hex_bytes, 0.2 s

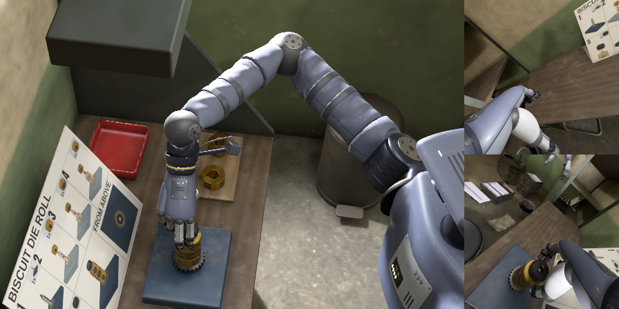R -50 1352 867, 0 100 1, -6 1 -100, 54, tips 15 12 125, 24 81 126, 6 81 125, -10 41 62, -22 39 58. L 76 1249 390, 0 100 0, 97 0 24, 96, tips 15 12 123, 21 -106 124, 4 -106 125, -13 -107 122, -28 -104 102. Base. Camera 1520, 3 79 62, 100 -3 0

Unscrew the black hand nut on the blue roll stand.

7FF7FC7FE7FB802C3673780180C8008008008008008008008018028128087FE80E800800800800800800000800800800800800800800800800800800800800800800800800800
